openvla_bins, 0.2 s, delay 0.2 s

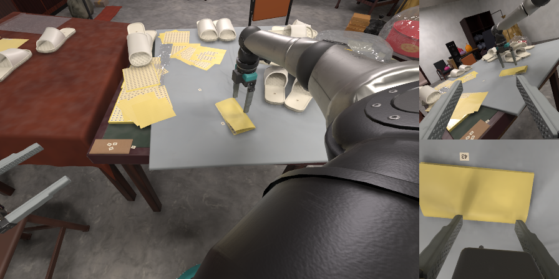R 116 -141 735, -1 62 79, -37 -73 57, 78. L -307 50 375, 66 -60 46, 72 67 -16, 80. Camera 531, 0 -62 -79

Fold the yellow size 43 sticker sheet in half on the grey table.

134 142 122 128 128 127 133 128 128 128 128 128 128 255
